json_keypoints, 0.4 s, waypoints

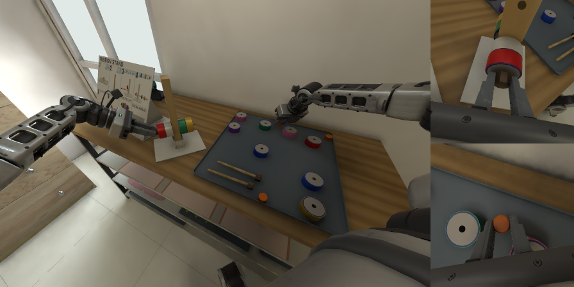R 526 -536 38, 48 -14 -87, -29 -96 0, 24. L 597 17 97, -4 -81 -58, -100 4 1, 22. Base. Head -23 42. Camera 117 -33 415, 69 -29 -67, -39 -92 0
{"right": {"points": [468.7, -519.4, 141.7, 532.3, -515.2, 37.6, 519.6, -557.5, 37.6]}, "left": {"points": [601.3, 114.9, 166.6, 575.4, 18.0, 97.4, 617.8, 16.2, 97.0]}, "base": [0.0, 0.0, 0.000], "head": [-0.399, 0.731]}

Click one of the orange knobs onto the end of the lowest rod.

{"right": {"points": [483.9, -493.2, 173.5, 535.2, -488.3, 64.6, 527.6, -506.9, 62.1]}, "left": {"points": [601.4, 115.0, 166.7, 586.8, 17.6, 97.4, 606.8, 16.8, 97.2]}, "base": [-0.1, 0.0, 0.000]}
